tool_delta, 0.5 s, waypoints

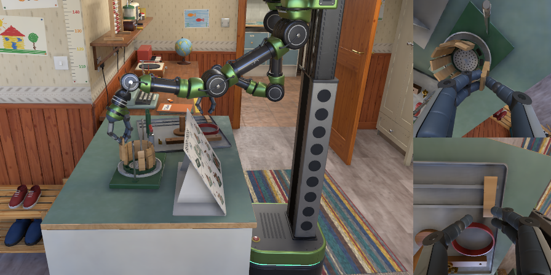R 8 714 2053, 3 100 -7, 94 -1 33, 32, tips 0 -25 145, 12 24 146, -12 23 147. L -334 612 1400, 7 100 5, -80 9 -59, 3, tips 0 12 144, 12 -8 146, -12 -8 146. Base. Camera 790, 1 39 92, 100 -2 0

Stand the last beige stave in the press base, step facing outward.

R524516525501509512499t500501500i500500500m500500500 L495484540499500501497t500475487i500522488m500520490
